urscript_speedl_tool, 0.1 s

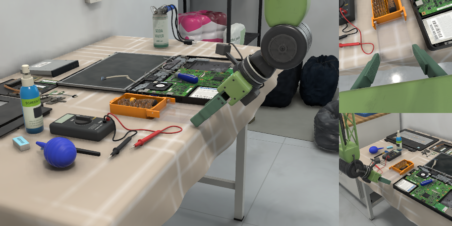R 66 372 921, -65 71 28, 40 0 92, 84. Base. Camera 386, -1 37 93, 100 3 0

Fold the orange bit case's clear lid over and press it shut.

speedl(in_tool([0.048, 0.001, -0.045, 0.04, -0.70, 0.03]), a=5)
rq_move(54)
set_base([0.000, 0.000, 0.00])
